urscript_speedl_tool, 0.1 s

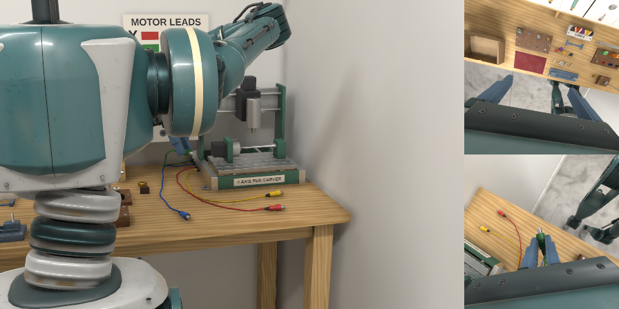R -112 325 1175, 40 88 -27, -57 0 -83, 15. L -759 93 1082, 0 100 0, 97 0 26, 110. Base. Camera 499, 0 28 96, 100 -1 0

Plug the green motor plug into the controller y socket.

speedl(in_tool([0.057, -0.080, -0.056, 0.43, 0.01, -0.66]), a=5) # right
rq_move(254) # right
speedl(in_tool([0.000, 0.000, 0.000, 0.00, 0.00, 0.00]), a=5) # left
rq_move(0) # left
set_base([0.000, 0.000, 0.00])
